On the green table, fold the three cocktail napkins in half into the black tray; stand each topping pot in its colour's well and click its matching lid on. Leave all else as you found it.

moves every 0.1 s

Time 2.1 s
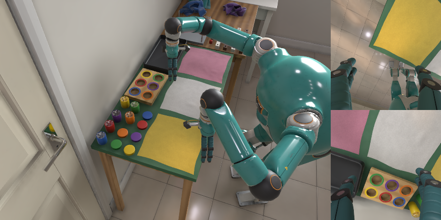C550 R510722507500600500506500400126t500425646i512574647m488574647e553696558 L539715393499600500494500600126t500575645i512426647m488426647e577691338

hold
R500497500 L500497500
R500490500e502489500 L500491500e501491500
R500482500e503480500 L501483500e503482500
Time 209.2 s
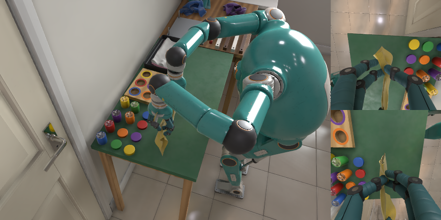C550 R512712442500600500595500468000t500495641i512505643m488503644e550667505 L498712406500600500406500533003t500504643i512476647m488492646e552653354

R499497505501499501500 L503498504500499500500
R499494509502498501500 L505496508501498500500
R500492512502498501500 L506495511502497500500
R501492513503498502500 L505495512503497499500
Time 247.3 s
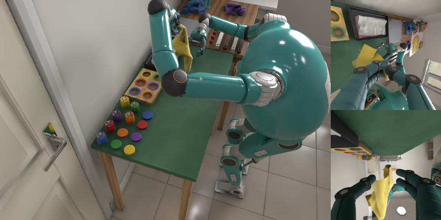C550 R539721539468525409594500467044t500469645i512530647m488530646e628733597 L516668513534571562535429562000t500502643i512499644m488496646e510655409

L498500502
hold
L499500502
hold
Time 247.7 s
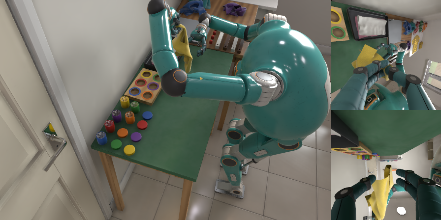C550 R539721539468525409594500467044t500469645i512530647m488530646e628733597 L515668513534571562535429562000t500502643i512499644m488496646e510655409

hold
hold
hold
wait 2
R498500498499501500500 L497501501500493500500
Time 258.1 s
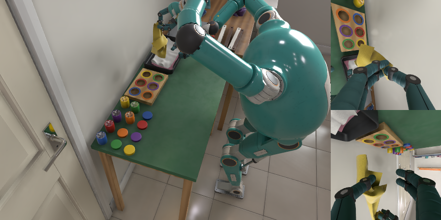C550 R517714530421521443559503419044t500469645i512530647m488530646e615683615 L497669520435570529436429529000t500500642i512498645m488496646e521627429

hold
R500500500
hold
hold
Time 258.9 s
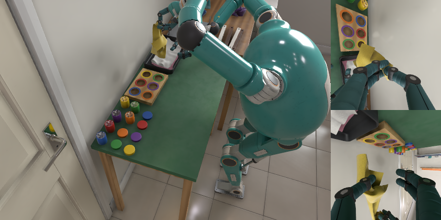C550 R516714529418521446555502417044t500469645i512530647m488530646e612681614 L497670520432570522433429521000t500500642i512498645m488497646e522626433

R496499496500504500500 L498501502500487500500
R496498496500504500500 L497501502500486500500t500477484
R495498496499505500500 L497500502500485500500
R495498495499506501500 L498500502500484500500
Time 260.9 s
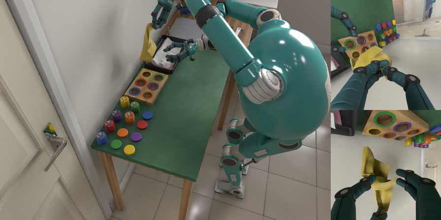C550 R505710520403518481520500402044t500469645i512530647m488530646e584693602 L490671521455571446453430447000t500498641i512498645m488496647e543641483

L500498501i500521487
L500500501500499501500
hold
hold
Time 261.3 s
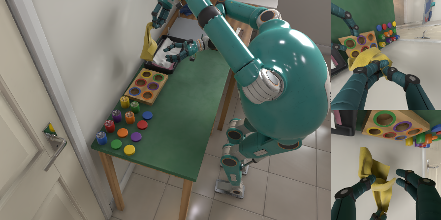C550 R505710520403518482519500402044t500469645i512530647m488530646e583693602 L491670522455571445455429445000t500498641i512498645m488496647e545643486

hold
hold
hold
L501500499
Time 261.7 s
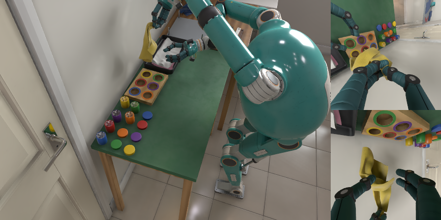C550 R505710520403518482519500402044t500469645i512530647m488530646e583693602 L491670522455571446455429445000t500498641i512498645m488495647e545643486

hold
hold
hold
hold
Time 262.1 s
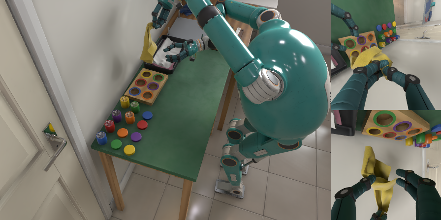C550 R505710520403518482519500402044t500469645i512530647m488530646e583693602 L491670521455571446455429445000t500498641i512498645m488495647e544642485

hold
hold
hold
hold
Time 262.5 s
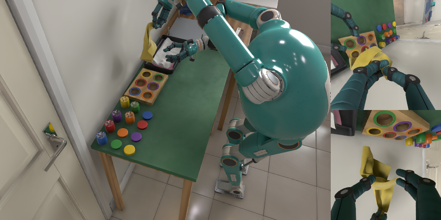C550 R505710520403518482519500402044t500469645i512530647m488530646e583693602 L491670521455571446455429445000t500498641i512498645m488495647e545642485

hold
hold
hold
hold
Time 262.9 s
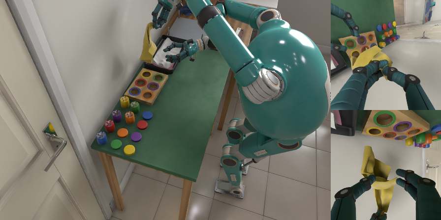C550 R505710520403518482519500402044t500469645i512530647m488530646e583693602 L491670522455571446455429445000t500498641i512497645m488495647e545642485

hold
hold
hold
hold
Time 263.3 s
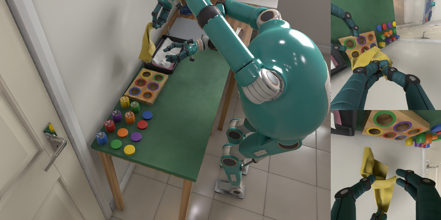C550 R505710520403518482519500402044t500469645i512530647m488530646e583693602 L491670522455571445455429445000t500498641i512498645m488495647e545642485

hold
L500500499
hold
hold
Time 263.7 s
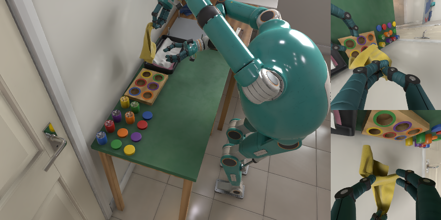C550 R505710520403518482519500402044t500469645i512530647m488530646e583693602 L491670521455571446455429445000t500499641i512498645m488495647e544642485

hold
hold
hold
hold
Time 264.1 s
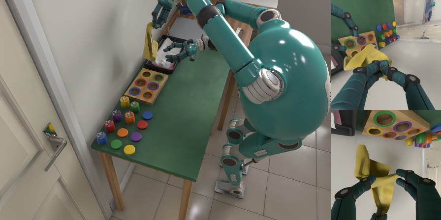C550 R505710520403518482519500402044t500469645i512530647m488530646e583693602 L491670521455571446455429445000t500499641i512498645m488495647e544642485

hold
hold
hold
hold
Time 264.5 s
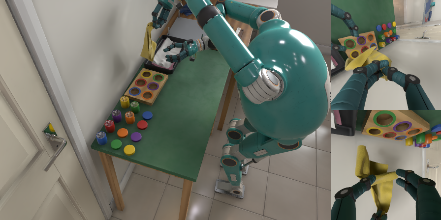C550 R505710520403518482519500402044t500469645i512530647m488530646e583693602 L491670521455571445455429445000t500499641i512498645m488495647e544642485

hold
hold
hold
hold
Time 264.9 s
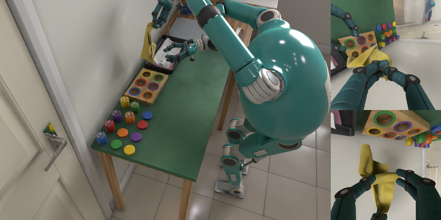C550 R505710520403518482519500402044t500469645i512530647m488530646e583693602 L491670521455571445455429445000t500499641i512498645m488496647e544642485

hold
hold
hold
hold
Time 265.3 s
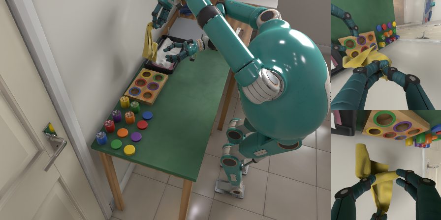C550 R505710520403518482519500402044t500469645i512530647m488530646e583693602 L491670521455571445455429445000t500499641i512498645m488496647e544642485

hold
hold
hold
hold
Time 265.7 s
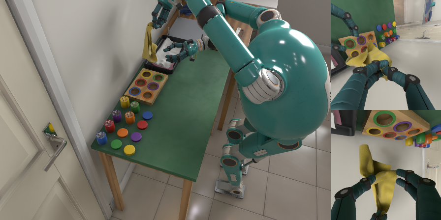C550 R505710520403518482519500402044t500469645i512530647m488530646e583693602 L491670521455571446455429445000t500499641i512498645m488496647e544642485

hold
hold
hold
hold
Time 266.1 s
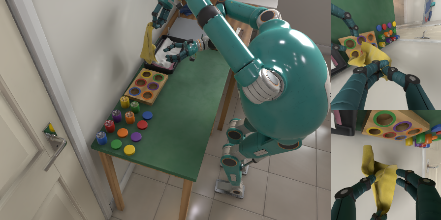C550 R505710520403518482519500402044t500469645i512530647m488530646e583693602 L491670521455571445455429445000t500499642i512498645m488496647e544642485

hold
hold
hold
hold
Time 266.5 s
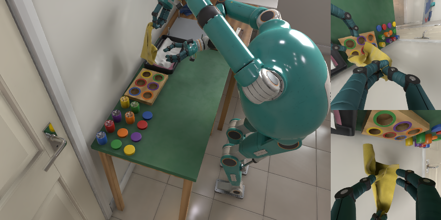C550 R505710520403518482519500402044t500469645i512530647m488530646e583693602 L491670521455571446455429445000t500500642i512498645m488496646e544642485

hold
hold
hold
hold
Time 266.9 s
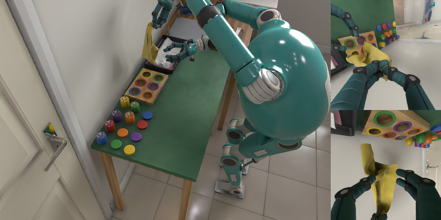C550 R505710520403518482519500402044t500469645i512530647m488530646e583693602 L491670521455571445455429445000t500500642i512498645m488496646e544642485

hold
hold
hold
hold
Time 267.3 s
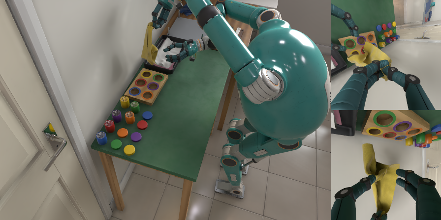C550 R505710520403518482519500402044t500469645i512530647m488530646e583693602 L491670521455571445455429445000t500500642i512498645m488496646e544642485

hold
hold
hold
hold
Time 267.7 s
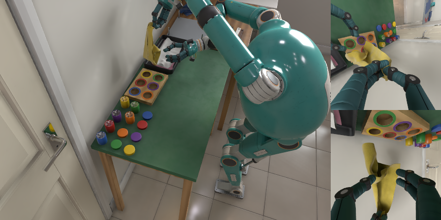C550 R505710520403518482519500402044t500469645i512530647m488530646e583693602 L491670521455571445455429445000t500500642i512499645m488496646e544642485

hold
hold
hold
hold
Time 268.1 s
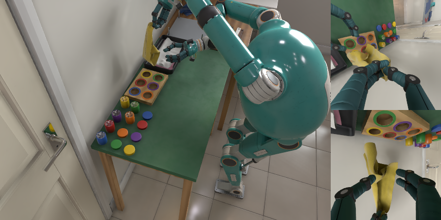C550 R505710520403518482519500402044t500469645i512530647m488530646e583693602 L491670521455571445455429445000t500500642i512499645m488496646e544642485

hold
hold
hold
hold
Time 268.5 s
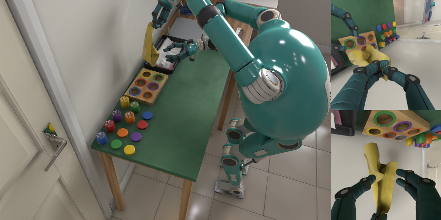C550 R505710520403518482519500402044t500469645i512530647m488530646e583693602 L491670521455571445455429445000t500500642i512498645m488496646e544642485

hold
hold
hold
hold
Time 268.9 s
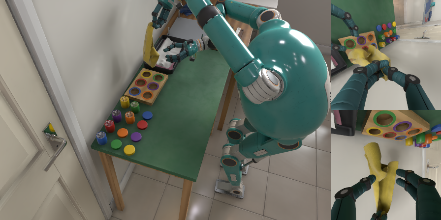C550 R505710520403518482519500402044t500469645i512530647m488530646e583693602 L491670521455571445455429445000t500500642i512498645m488496646e544642485

hold
hold
hold
hold
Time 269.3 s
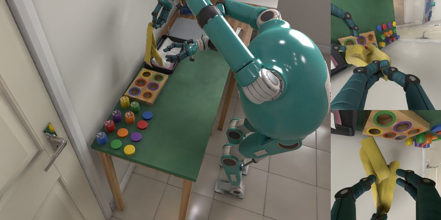C550 R505710520403518482519500402044t500469645i512530647m488530646e583693602 L491670521455571446455429445000t500500642i512499645m488496646e544642485

hold
hold
hold
hold
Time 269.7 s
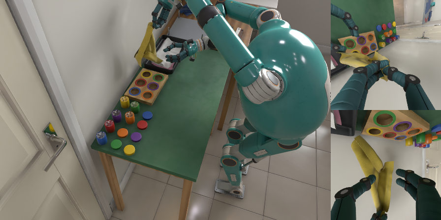C550 R505710520403518482519500402044t500469645i512530647m488530646e583693602 L491670521455571445455429445000t500500642i512499645m488496646e544642485

hold
hold
hold
hold
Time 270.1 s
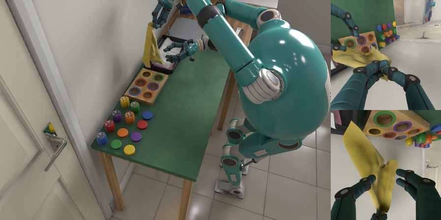C550 R505710520403518482519500402044t500469645i512530647m488530646e583693602 L491670521455571446455429445000t500500642i512498645m488496646e544642485

hold
hold
hold
hold
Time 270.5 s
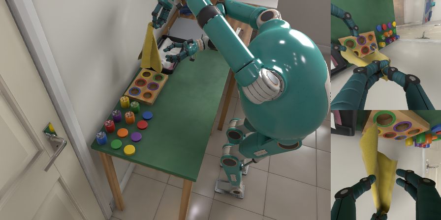C550 R505710520403518482519500402044t500469645i512530647m488530646e583693602 L491670521455571445455429445000t500500642i512498645m488496646e544642485

hold
hold
hold
hold
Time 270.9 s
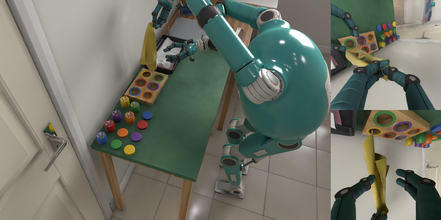C550 R505710520403518482519500402044t500469645i512530647m488530646e583693602 L491670521455571445455429445000t500500642i512499645m488496646e544642485

hold
hold
hold
hold
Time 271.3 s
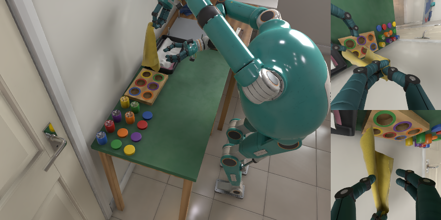C550 R505710520403518482519500402044t500469645i512530647m488530646e583693602 L491670521455571445455429445000t500500642i512499645m488497646e544642485

hold
hold
hold
hold
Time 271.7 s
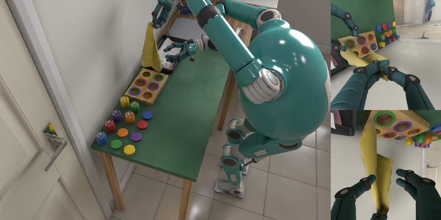C550 R505710520403518482519500402044t500469645i512530647m488530646e583693602 L491670521455571445455429445000t500500642i512499645m488497646e544642485

hold
hold
hold
hold
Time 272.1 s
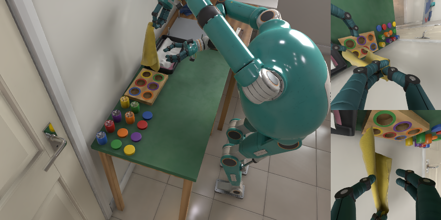C550 R505710520403518482519500402044t500469645i512530647m488530646e583693602 L491670521455571445455429445000t500499642i512498645m488497646e544642485

hold
hold
hold
hold
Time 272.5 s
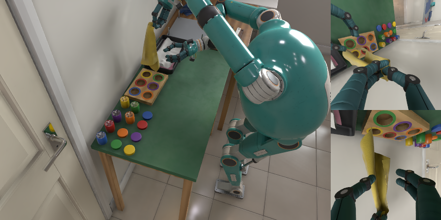C550 R505710520403518482519500402044t500469645i512530647m488530646e583693602 L491670521455571445455429445000t500499642i512499645m488497646e544642485

hold
hold
hold
hold
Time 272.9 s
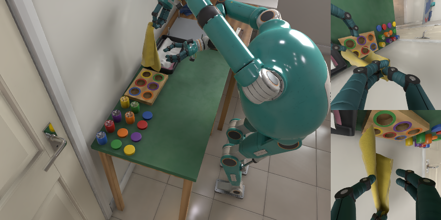C550 R505710520403518482519500402044t500469645i512530647m488530646e583693602 L491670521455571445455429445000t500499642i512499645m488497646e544642485

hold
hold
hold
hold
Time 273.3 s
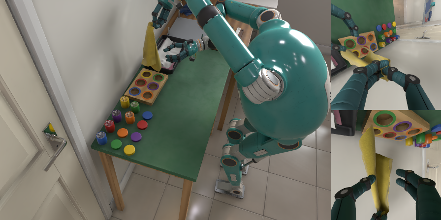C550 R505710520403518482519500402044t500469645i512530647m488530646e583693602 L491670521455571445455429445000t500499642i512498645m488497646e544642485

hold
hold
hold
hold
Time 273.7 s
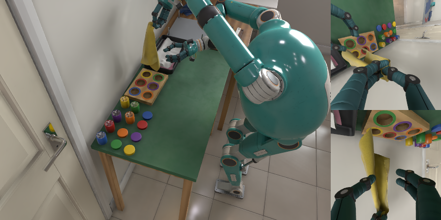C550 R505710520403518482519500402044t500469645i512530647m488530646e583693602 L491670521455571445455429445000t500499642i512499645m488497646e544642485

hold
hold
hold
hold
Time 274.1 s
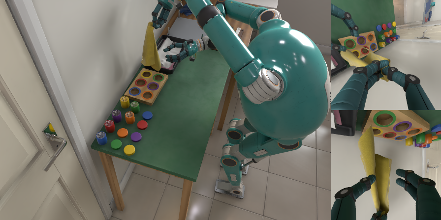C550 R505710520403518482519500402044t500469645i512530647m488530646e583693602 L491670521455571445455429445000t500499641i512498645m488497646e544642485

hold
hold
hold
hold
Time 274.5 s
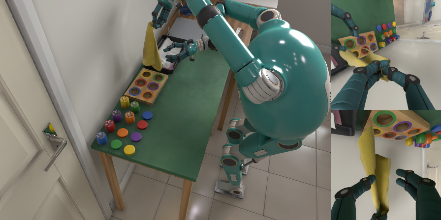C550 R505710520403518482519500402044t500469645i512530647m488530646e583693602 L491670521455571445455429445000t500499642i512499645m488497646e544642485

hold
hold
hold
hold
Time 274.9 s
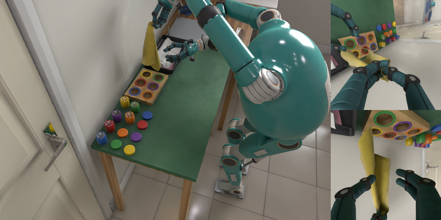C550 R505710520403518482519500402044t500469645i512530647m488530646e583693602 L491670521455571445455429445000t500499641i512498645m488497646e544642485

hold
hold
hold
hold
